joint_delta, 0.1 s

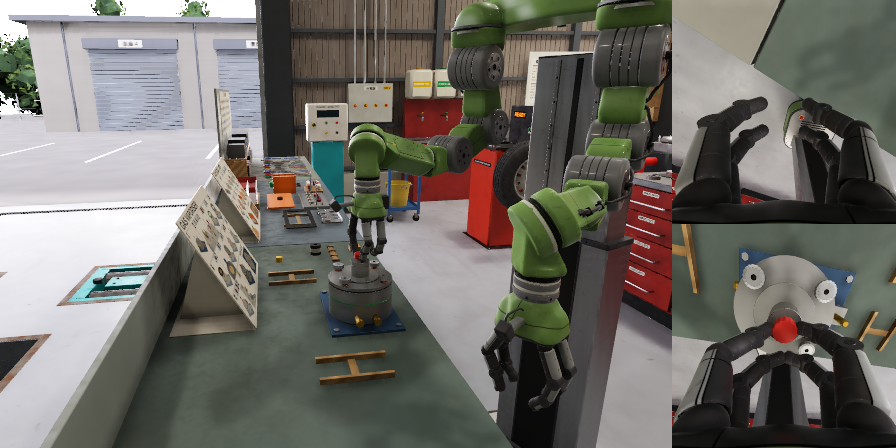R joints -11 -22 79 49 130 134 -120, 476 -122 158, 0 0 -100, -16 -99 0, 20, tips 19 -17 146, 18 19 146, -18 6 141, -18 -5 141. L joints 20 -3 62 36 140 118 -139, 514 354 100, -1 0 -100, 18 -98 0, 37, tips 19 27 146, 18 -26 147, -18 -26 147, -18 27 146. Torso joints 846. Base. Camera 1040 719 519, -48 -83 -28, -87 50 -1

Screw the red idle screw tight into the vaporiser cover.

R489536441543475537790486t500520491i500470486m500485492r500515492 L500499500500500500500501t500500500i500499500m500500500r500500500 B500500500
